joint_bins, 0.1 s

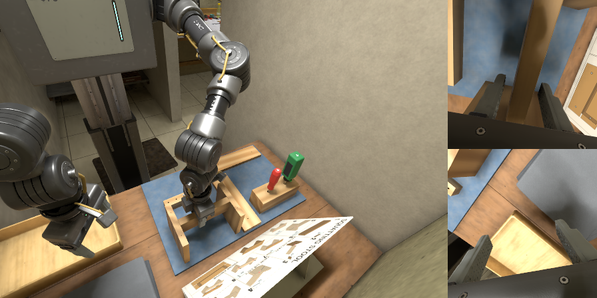R joints 100 19 -125 95 -53 10 -64, 529 -156 240, -5 10 -99, 76 -64 -10, 85. L joints 79 4 -115 64 -62 2 58, 562 87 121, -1 -1 -100, 100 -8 -1, 45. Torso joints 914. Base. Camera 850 -86 723, -56 48 -68, 58 81 9

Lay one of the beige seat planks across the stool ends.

128 128 128 128 128 128 128 196 132 131 130 136 125 126 130 196 128 128 128 128
